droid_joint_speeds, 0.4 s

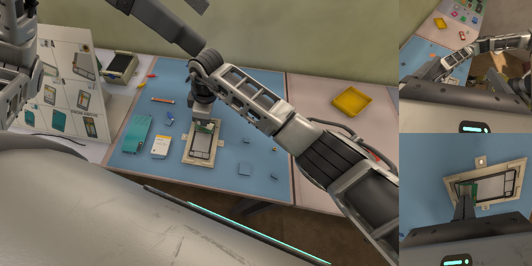R joints 52 -13 -70 65 -135 97 148, 394 128 39, 0 0 -100, -98 -19 0, 1. L joints 47 48 -9 135 -73 88 6, 319 117 380, 18 -78 -60, -94 -31 13, 110. Torso joints 456. Base. Head 22 60. Camera 102 25 502, 46 19 -87, 38 -93 0

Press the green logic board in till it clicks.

[0.00, -0.01, -0.01, -0.02, 0.00, -0.01, -0.03, 1.00, 0.00, 0.00, 0.00, 0.00, 0.00, 0.00, 0.00, 0.00, 0.000, 0.000, 0.000, 0.000, 0.00, 0.00]
